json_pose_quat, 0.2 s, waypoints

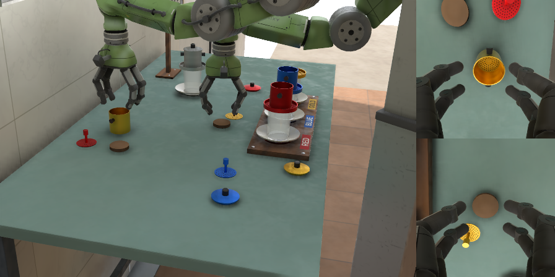R 418 73 53, 0 -1 -100, 67 75 -1, 51, tips 18 -34 147, 18 33 147, -18 33 147, -18 -33 147. L 560 303 88, -2 0 -100, 93 36 -2, 61, tips 19 38 146, 18 -38 147, -18 -38 146, -18 38 147. Base. Camera -510 994 557, 66 -62 -42, -68 -74 2
{"right": {"position": [0.418, 0.073, 0.053], "rotation": [0.002, 0.356, 0.934, -0.004], "gripper": 0.051, "thumb": [0.018, -0.034, 0.147], "index": [0.018, 0.033, 0.147], "middle": [-0.018, 0.033, 0.147], "ring": [-0.018, -0.033, 0.147]}, "left": {"position": [0.560, 0.303, 0.088], "rotation": [0.007, -0.564, -0.825, 0.006], "gripper": 0.061, "thumb": [0.019, 0.038, 0.146], "index": [0.018, -0.038, 0.147], "middle": [-0.018, -0.038, 0.146], "ring": [-0.018, 0.038, 0.147]}, "base": [0.000, 0.000, 0.000]}

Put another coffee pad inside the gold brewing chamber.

{"right": {"rotation": [0.002, 0.355, 0.935, -0.001]}, "left": {"position": [0.566, 0.305, 0.081], "rotation": [0.003, -0.565, -0.825, -0.001], "thumb": [0.019, 0.039, 0.146], "middle": [-0.018, -0.039, 0.146], "ring": [-0.018, 0.039, 0.147]}, "base": [0.000, 0.000, -0.001]}
